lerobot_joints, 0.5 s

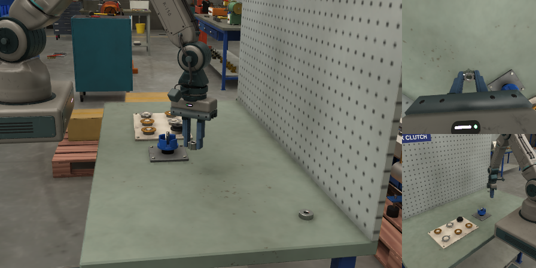R joints 18 40 -5 111 6 29 -81, 501 -182 103, 0 -1 -100, -80 60 -1, 26. Torso joints 562. Base. Camera 316 -1242 498, 18 93 -33, 98 -18 2
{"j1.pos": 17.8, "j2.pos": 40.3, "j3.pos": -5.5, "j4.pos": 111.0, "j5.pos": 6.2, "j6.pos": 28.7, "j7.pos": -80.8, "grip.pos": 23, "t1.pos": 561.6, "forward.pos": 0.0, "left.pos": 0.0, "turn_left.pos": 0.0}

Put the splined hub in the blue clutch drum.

{"j1.pos": 11.5, "j2.pos": 35.6, "j3.pos": -1.2, "j4.pos": 119.9, "j5.pos": 0.6, "j6.pos": 24.5, "j7.pos": -85.1, "grip.pos": 0, "t1.pos": 561.6, "forward.pos": 0.1, "left.pos": 0.0, "turn_left.pos": 0.0}
